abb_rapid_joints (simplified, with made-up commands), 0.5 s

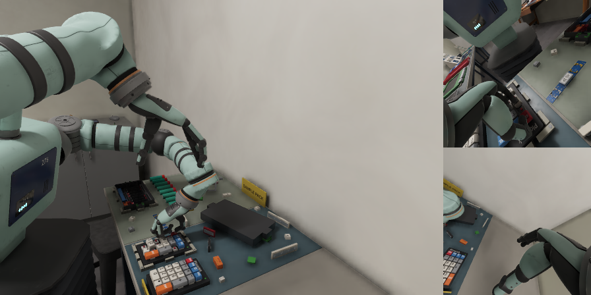R joints 130 83 -73 116 -120 108 -152, 480 -201 1139, 0 0 -100, 100 0 0, 81, tips 13 -10 103, 18 89 104, 3 90 105. L joints 92 33 -73 83 153 -115 -49, 447 30 827, 3 17 -99, 93 36 9, 17, tips 14 -19 90, 14 -60 91, 6 -36 62. Torso joints 153. Base. Camera 524 -631 1297, 9 95 -30, 100 -9 2
T_ROB_R: MoveAbsJ [129.6,83.3,-72.8,116.0,-120.2,108.2,-151.9], v10, fine, tool0;
T_ROB_R: g_MoveTo 80.6;
T_ROB_R: Set_thumb [12.6,-10.3,103.3];
T_ROB_R: Set_index [17.8,89.0,104.3];
T_ROB_R: Set_middle [3.4,89.6,105.3];
T_ROB_L: MoveAbsJ [91.9,32.7,-72.9,82.9,152.7,-114.7,-48.8], v10, fine, tool0;
T_ROB_L: g_MoveTo 17.1;
T_ROB_L: Set_thumb [14.3,-18.7,90.3];
T_ROB_L: Set_index [14.0,-60.4,90.8];
T_ROB_L: Set_middle [5.7,-36.4,62.1];
Set_torso [153.4];
Set_base [0.0,0.0,0.0];

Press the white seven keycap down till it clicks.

T_ROB_R: MoveAbsJ [129.6,83.2,-72.8,115.9,-120.2,108.2,-151.9], v10, fine, tool0;
T_ROB_L: MoveAbsJ [92.7,30.7,-73.7,81.0,154.3,-118.7,-51.8], v20, fine, tool0;
T_ROB_L: Set_thumb [14.3,-18.6,90.3];
T_ROB_L: Set_index [13.9,-60.7,91.0];
T_ROB_L: Set_middle [5.7,-36.7,61.6];
Set_base [-0.1,0.0,0.0];
